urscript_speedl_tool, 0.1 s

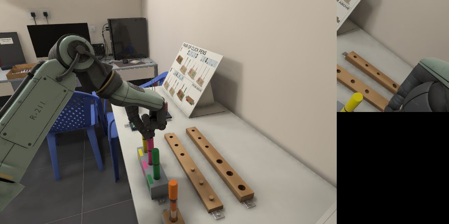R -58 300 468, 8 100 4, 94 -9 32, 0, tips 19 49 149, 23 63 150, 8 53 86, -13 49 77. Camera 450, -1 45 89, 100 2 0

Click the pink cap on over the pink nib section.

speedl(in_tool([0.000, 0.000, 0.000, 0.00, 0.00, 0.00]), a=5)
rq_move(255)
set_thumb([-0.001, 0.013, -0.002])
set_index([0.000, 0.000, 0.000])
set_middle([0.000, 0.000, 0.000])
set_ring([0.000, 0.001, 0.014])
